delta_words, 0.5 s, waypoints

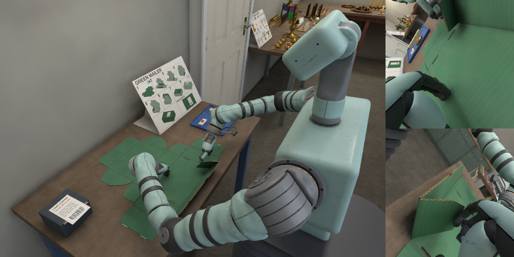R 55 754 821, -16 99 0, -51 -8 -86, 31, tips 13 10 91, 13 70 91, 5 37 62. L -131 790 729, -12 99 8, -54 1 -84, 70, tips 12 2 104, 15 -81 105, 3 -80 105. Base. Camera 804, 0 58 81, 100 0 0

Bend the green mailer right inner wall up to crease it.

R right 30 up 50 away 50 tipaway 0 close 1t500500500i500499500m500500500 L down 9 near 2 tipaway 0 close 2t501498500i502502501m500500500 B499500500
